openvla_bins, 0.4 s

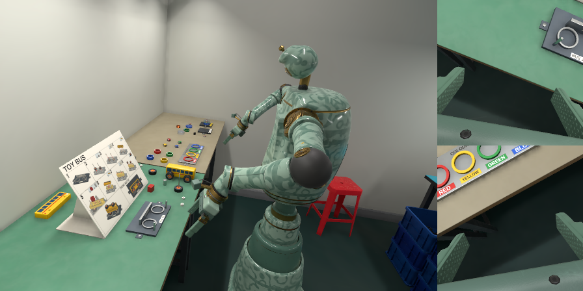R 65 -38 1669, -59 63 51, 41 -31 86, 110. L -93 255 886, -65 72 26, -4 -38 93, 110. Base. Camera 720, 12 -92 -37

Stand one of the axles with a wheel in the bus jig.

128 128 128 128 128 128 255 121 106 182 124 148 139 246 128 128 128
